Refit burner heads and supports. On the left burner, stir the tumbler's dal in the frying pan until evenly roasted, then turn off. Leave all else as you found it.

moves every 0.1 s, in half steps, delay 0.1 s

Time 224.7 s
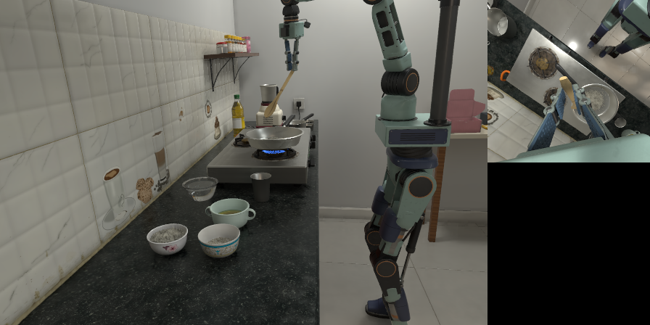C517 R554505647502599512565507424020e625443589

R473492418504486483500
R481504439504488488500e477518470
R491508467e485512480
R497504488499498498500e495504493
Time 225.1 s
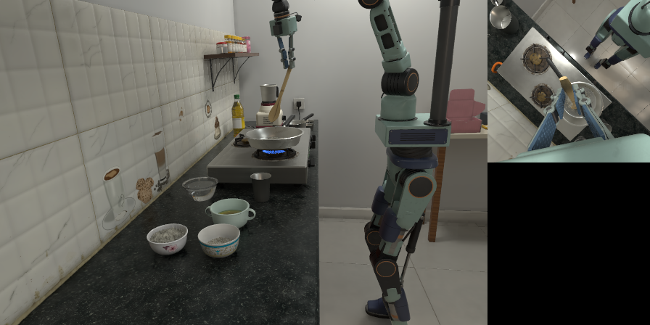C517 R549503628514597517574501433020e618447581

hold
hold
R501522502
R501544502
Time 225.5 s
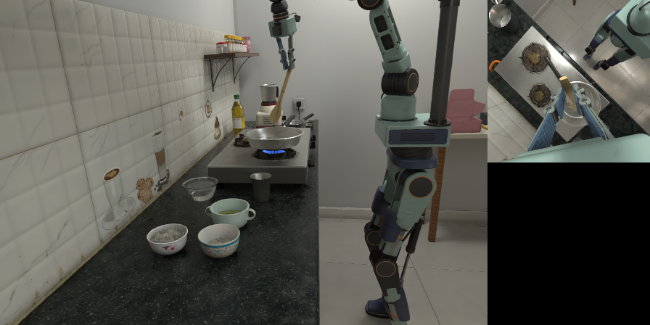C517 R549504627515597517575500433020e618448580

R501556502
R502560499498500501500
R502560499
R502556499
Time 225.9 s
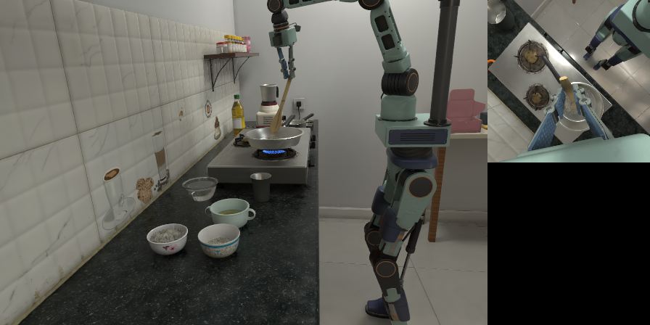C517 R549515627515597517574500433020e618448580

R502546499e497504488
R502534499
R502526499
R501522502
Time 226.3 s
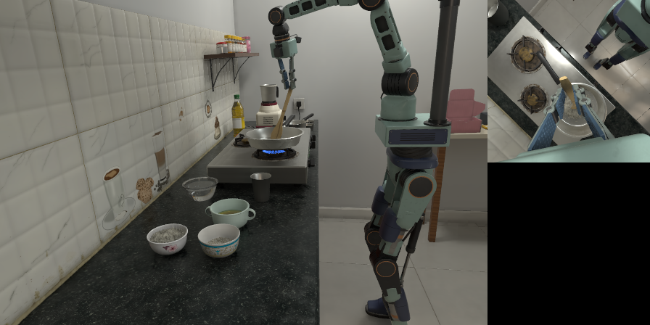C517 R549525627515598516575500433020e617448578

R500514500
hold
hold
hold
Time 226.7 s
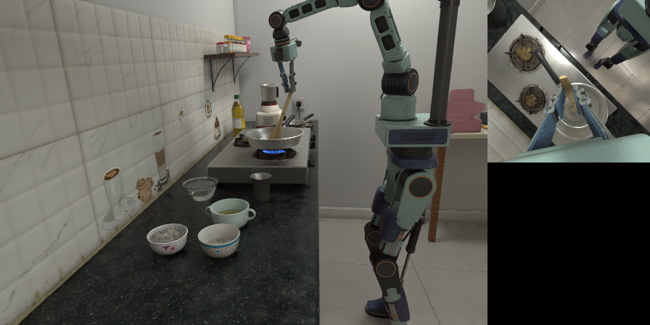C517 R549528627515598516574500433020e617449578

hold
hold
hold
hold
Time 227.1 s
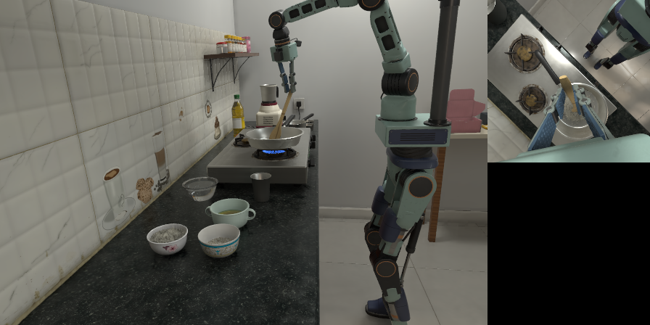C517 R549528627515598516574500433020e617449578

hold
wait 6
R469488472505496496500
R442480444510492492500
R462490438502490488500
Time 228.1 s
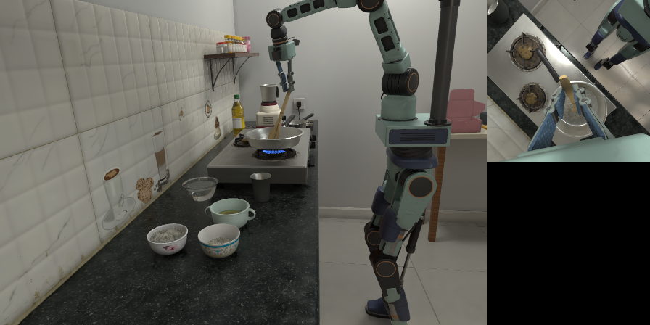C517 R545526623516597518576500435020e615450577

R503502454488490487500
R534498484488490486500
R544492502494490481500e501498502
R540488514502490480500e498502494
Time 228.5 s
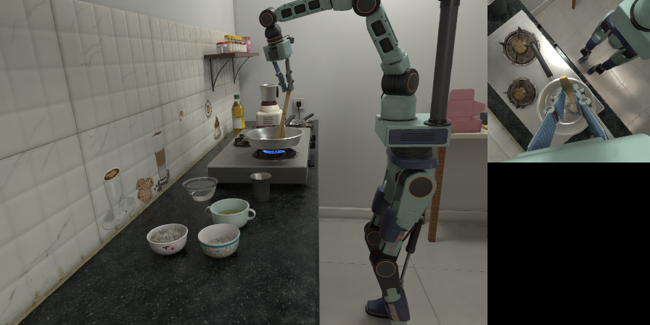C517 R546525616525595516580489441020e611453575

R534484529509488481500e497504493
R523482545516488487500
R509484553520488492500
R494486554521488498500
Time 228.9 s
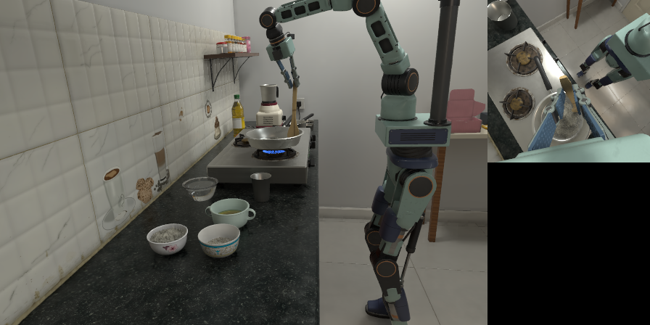C517 R552522623534590527583484447020e611453574

R483488553521490504500
R470490549519488510500
R462494539516488513500
R452498530511488517500e501502493
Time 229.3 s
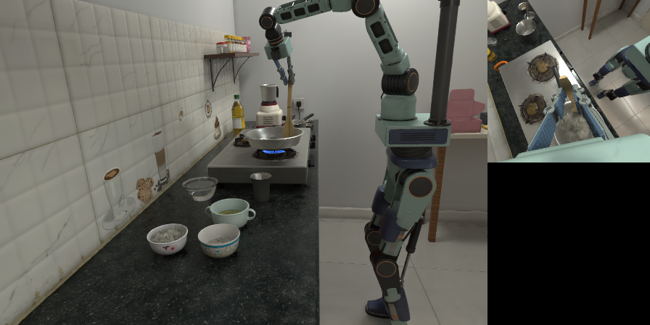C517 R548520634528586542588495452020e610454573

R447502519508488520500e502502495
R445504508503488523500e504498500
R445508497498488520500
R446512485491488521500
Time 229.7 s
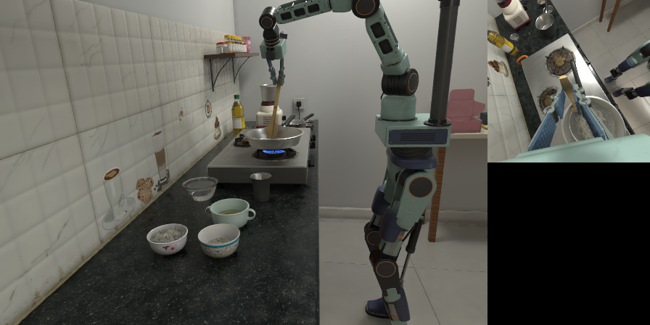C517 R536520637512587547591510460020e610454572

R451516475488490518500
R460516465485490515500
R467518457480488510500
R482518451478488505500
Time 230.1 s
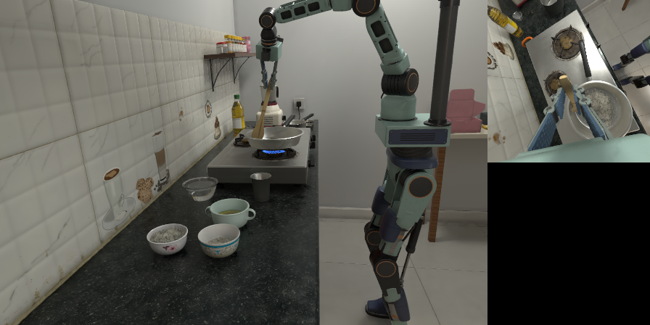C517 R526524631497592539592517466020e611453574

R495518450478488500500
R510516451478488494500
R523514456479488487500
R533508465484488483500
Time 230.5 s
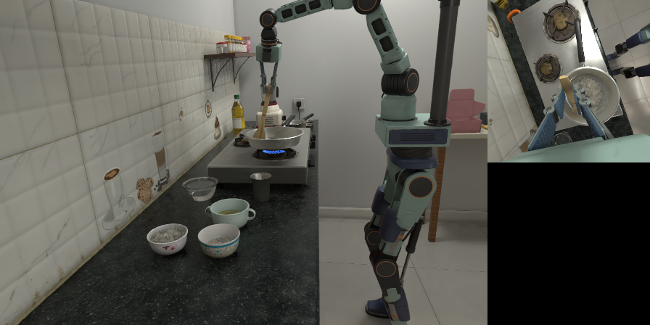C517 R526527621497597524596510472020e612451578

R543504478490488480500e498500501
R547498494495490478500
R548494506501490476500
R541488522508488477500
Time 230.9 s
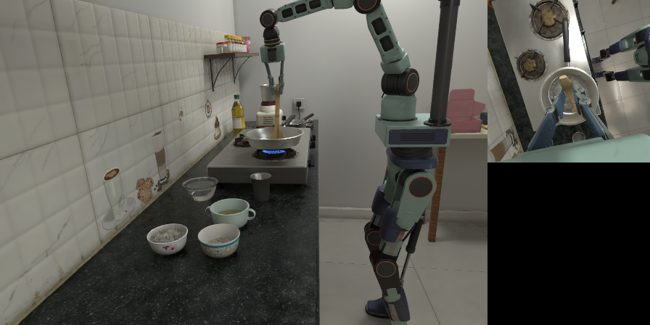C517 R536528617510598518598494480020e612451578

R533486534512488482500
R523482545517490489500
R509480553521490494500
R491480551522488500500
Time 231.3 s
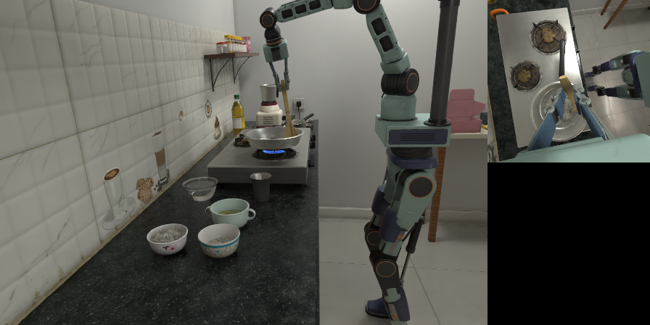C517 R542525625519594529598484487020e612451579

R474482547520488507500
R460486540516490513500
R452490530513490516500e499502492
R446494516508488520500e501500493
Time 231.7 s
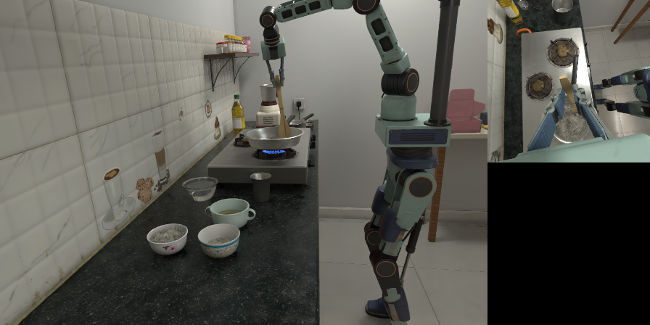C517 R536521635511590543599491493020e612451578

R444498499502488521500e506498500
R448504484493490520500e507496506
R456510471485490517500e506494508
R473514459482490509500
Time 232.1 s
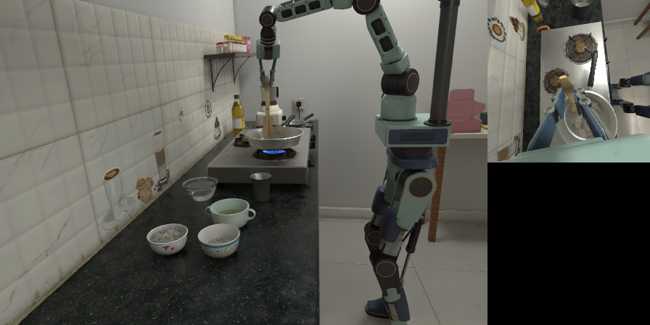C517 R524521634494590542600506501020e612452578

R490516454481490501500
R513514462484488492500
R528508480489488485500
R521498509502490488500
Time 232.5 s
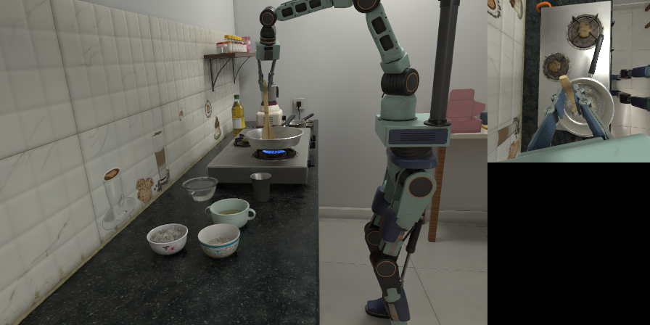C517 R524524625493595531599505509020e613450580

R503488529513492495500
R496490523
R497496508504498500500
hold
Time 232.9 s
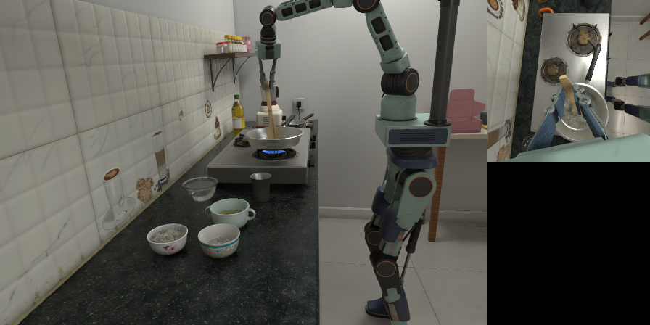C517 R525523629495593535599500514020e613450580

hold
hold
hold
hold
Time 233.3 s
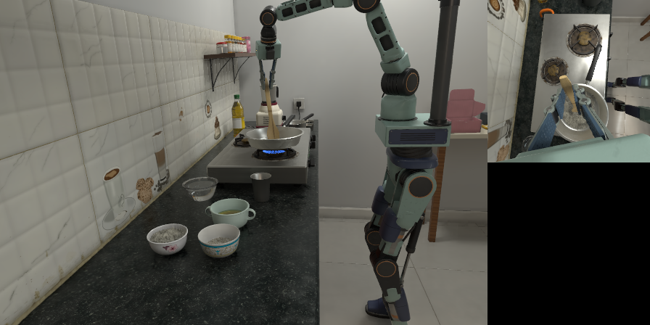C517 R525523629495593536599500514020e613450580

hold
hold
hold
hold
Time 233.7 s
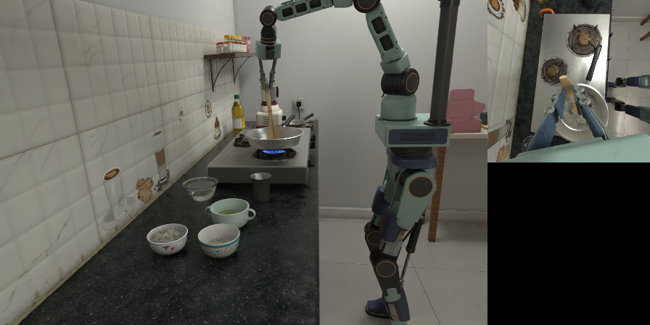C517 R525523629495593536599500514020e613450580

hold
hold
R495508478492496501500
R486516460484492502500
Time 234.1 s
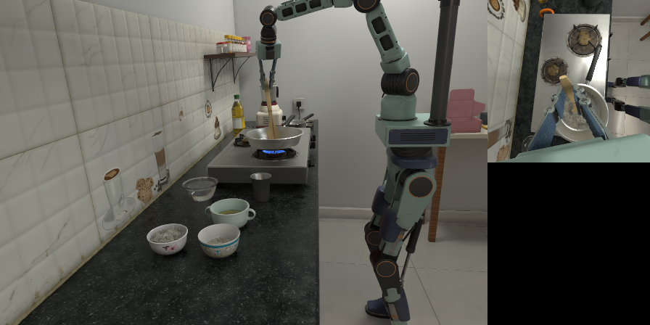C517 R525523629494594535599501514020e613450580

R467512466485490511500
R451504486493492520500
R450494510505492522500
R456486529514492518500e501502491
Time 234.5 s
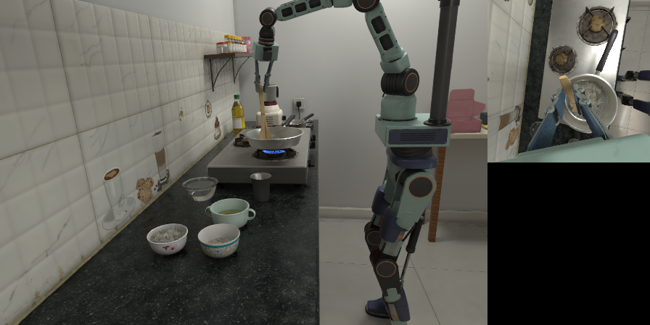C517 R517525623484595527597511520020e613450582

R469480541520492511500
R483480544523492504500
R500484543523492497500
R514488540522492491500
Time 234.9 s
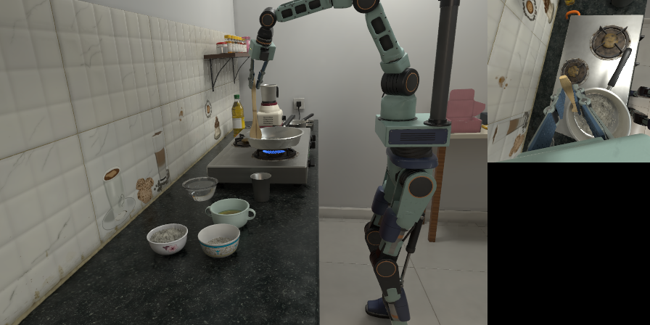C517 R511521632476589539595513528020e612450580

R526492532517492484500
R533494523513492479500
R538500513506492478500
R540506499501492476500
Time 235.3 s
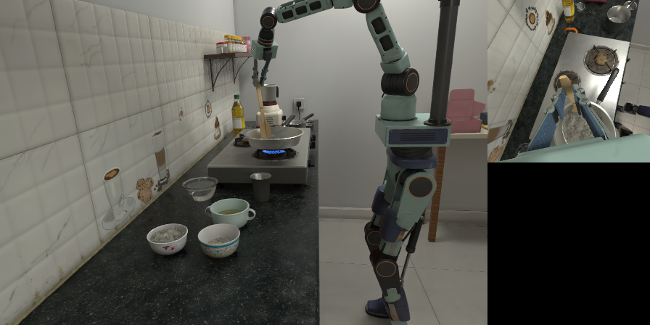C517 R517519638483586548594498535020e613450580

R540510488495494476500
R538514478491494478500
R533518465484492483500
R527520454481492484500e502498504
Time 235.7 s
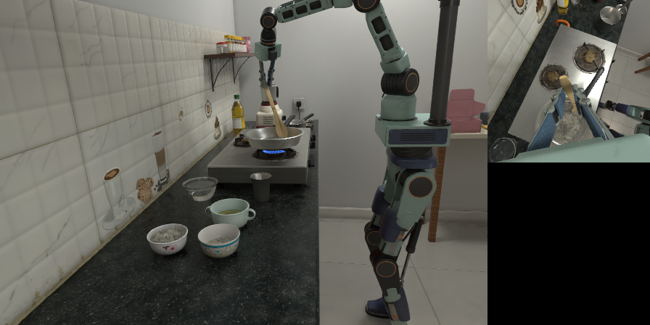C517 R526522635495590544590485541020e613450581

R516522448477492490500e497500503
R501522444474494495500
R488518444476494504500
R473514444476492510500
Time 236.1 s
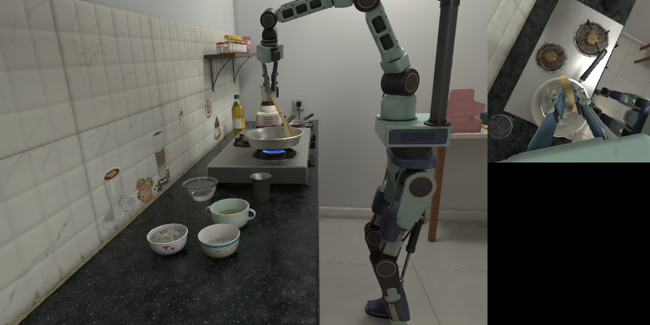C517 R528527623498596528587487548020e613449582

R459510452480492515500
R447502461484492519500
R440496475488492524500
R438488491496492528500
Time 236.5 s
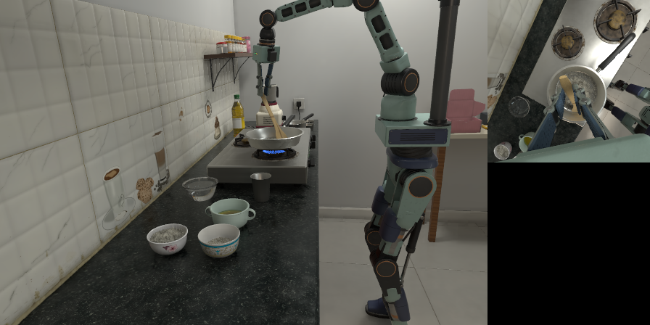C517 R518528614486598514584504554020e613449584

R440482507504492526500
R446480520510494524500
R455478532515492520500
R464478539519492516500e500502489
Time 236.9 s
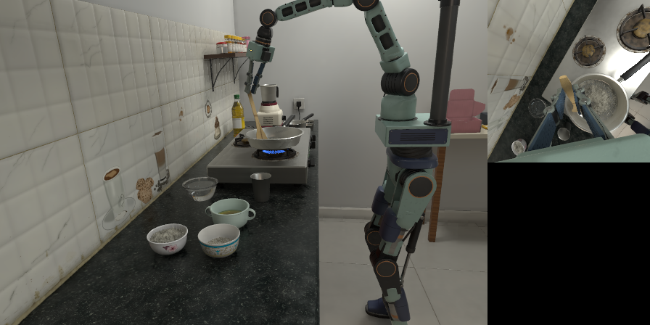C517 R506524616468593516579517559020e614449585

R477478544523492510500
R489482541526492505500
R501488540523492497500
R513492538520492492500
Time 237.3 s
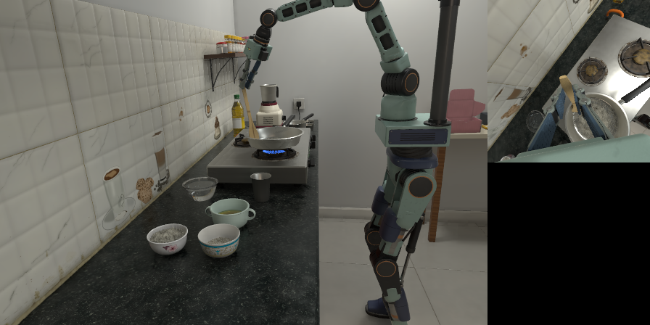C517 R502520625461587530574510566020e614449583

R525498529515492485500
R537504515511494480500
R541508500504492479500
R542514487497492477500
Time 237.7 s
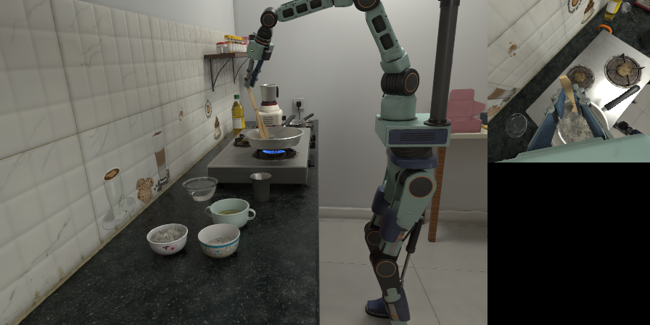C517 R508520630469588537570495571020e614449583

R539516473489492479500
R530518462484492483500
R516518450480492489500
R501516444477492496500
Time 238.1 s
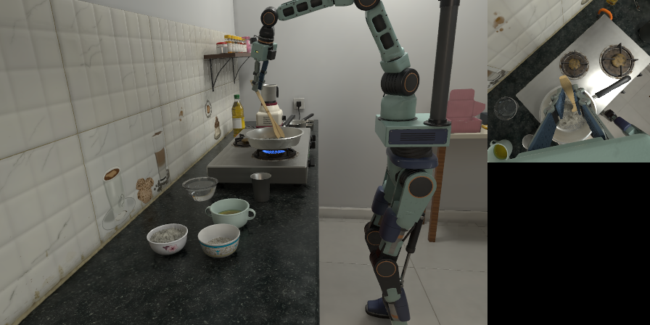C517 R515524624480594528564491576020e614448585

R476506447479492506500
R460496460483492516500
R452486487495490519500e502500499
R455482512508490519500
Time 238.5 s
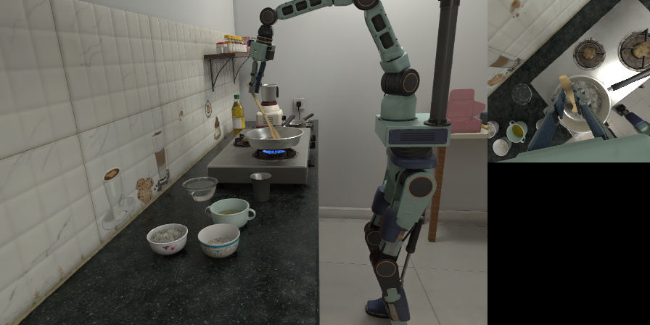C517 R510525614473595514559506580020e614448587

R482488520512490508500
R508498520512492497500
R513500512507494495500
R506500504503498497500
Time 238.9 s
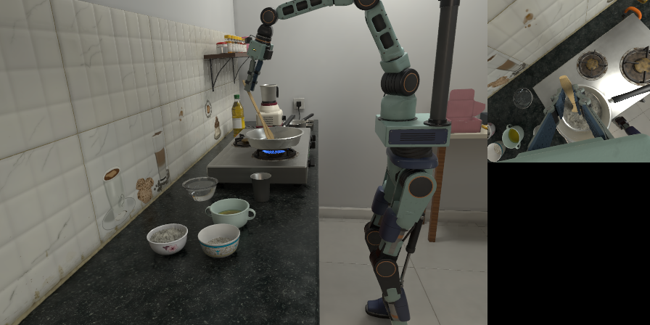C517 R507523618468593519554502584020e615448586

hold
hold
hold
hold
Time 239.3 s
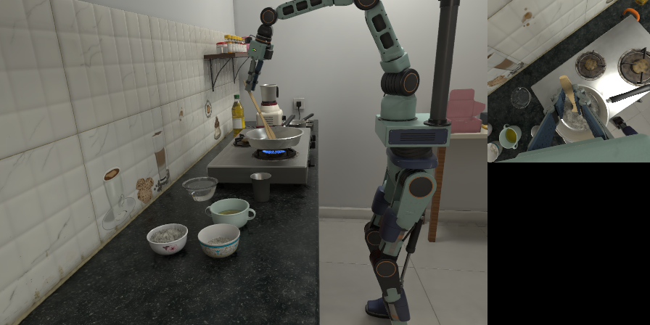C517 R507523618469593519553500585020e614448586

hold
hold
hold
R487494516504504505500
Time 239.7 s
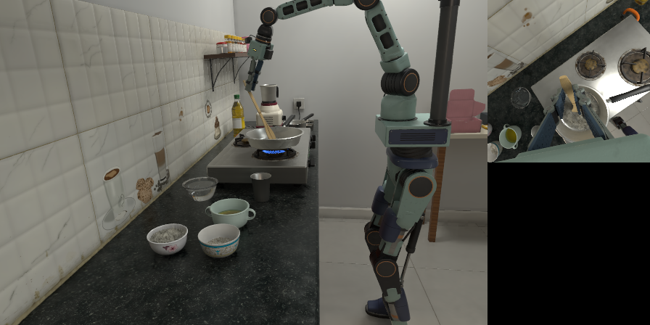C517 R507523618469593519553500585020e614448586

R475488528507508512500
R469490513500510515500
R471494486492508516500
R483502468485508511500
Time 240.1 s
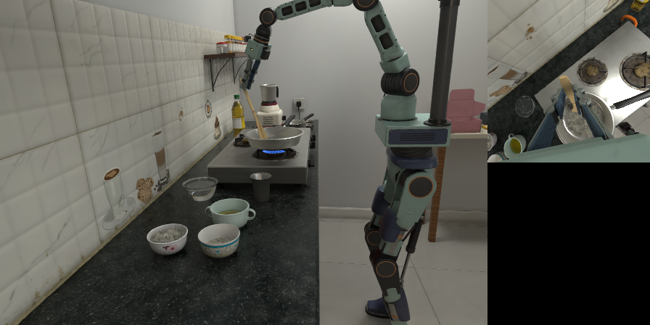C517 R502521621462590522558505581020e614449586

R500510459479508502500
R517518458476508495500
R531522464478508488500
R546522475486508482500
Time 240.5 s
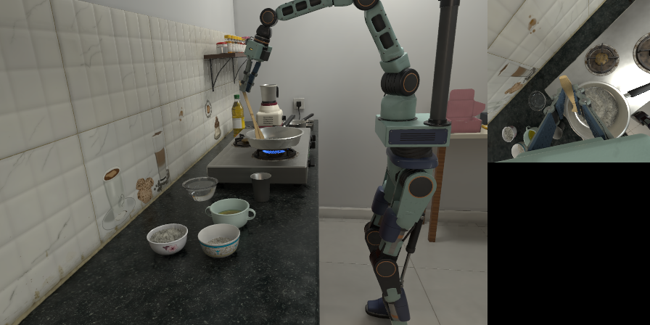C517 R503523612463592511563517576020e614448587

R555520486493508477500
R561516501498508475500e496504491
R560512519505508474500
R553508534512508476500
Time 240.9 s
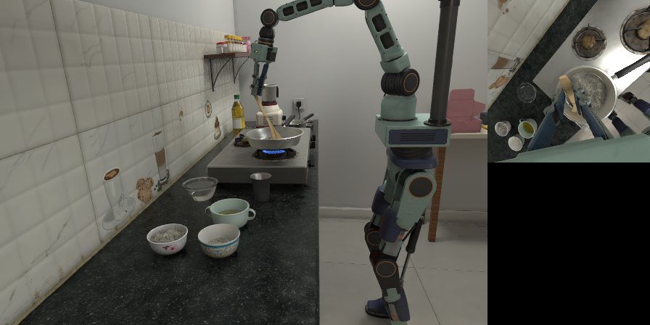C517 R515528611479597508569509571020e615448587

R545500546518506480500
R534492555523506486500
R520486559526508494500
R503482559526508500500
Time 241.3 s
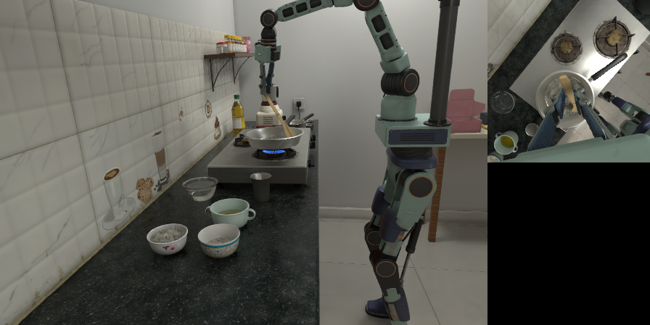C517 R524527621492597523573490567020e614449585

R489480557524508505500
R477478548522508512500
R467478541518508518500
R463482526513508521500
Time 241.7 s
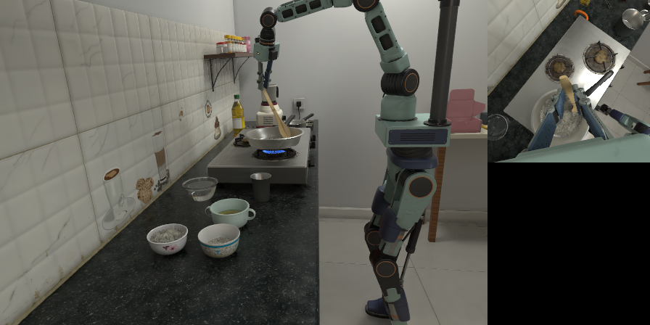C517 R520523633488591539578484560020e613449584

R459484517507508523500e497502488
R457488507501506523500e498502490
R459492495496506523500
R465498484491508521500
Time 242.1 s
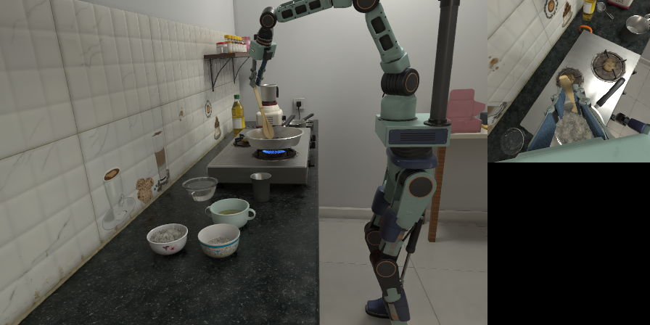C517 R512520636476587543583496555020e613450582

R472502473486508519500
R479508463480508515500
R490512459478508509500
R502516456477508503500
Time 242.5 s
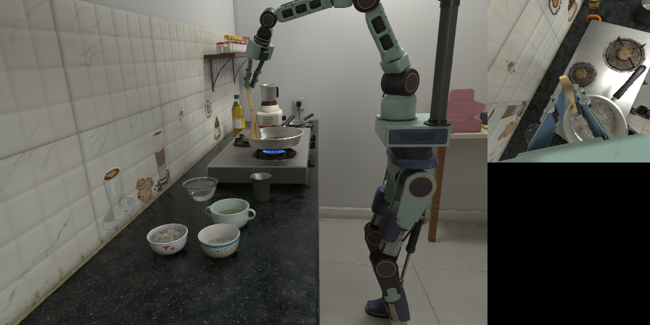C517 R506521629468588535586512549020e613450582

R513520452475506497500
R525522455477506490500
R535522460479508485500
R548518470484508481500
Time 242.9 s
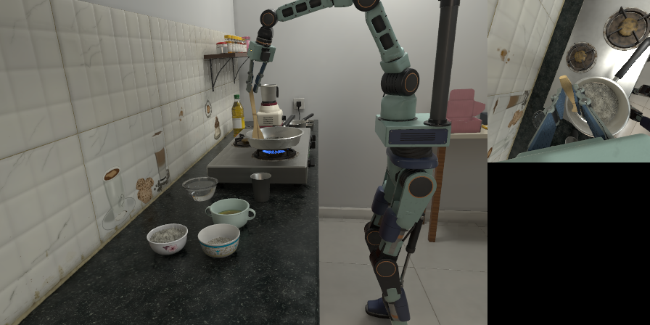C517 R510525620473594521589516542020e614449584

R558514483491508478500
R562506505498508475500
R558500521507508475500e494506490
R547492541516508481500
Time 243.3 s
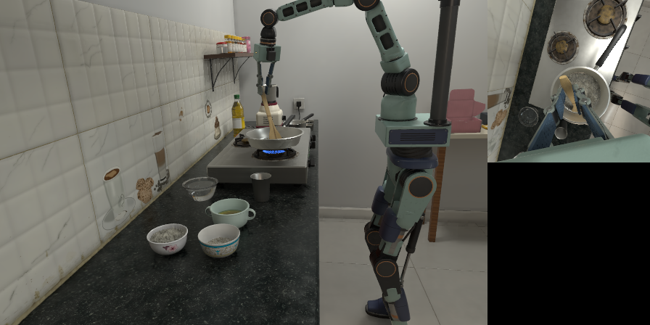C517 R522527618489598518593503536020e614449585

R536484550522508485500
R518478555523508493500
R501478556524508501500
R485480547523510510500
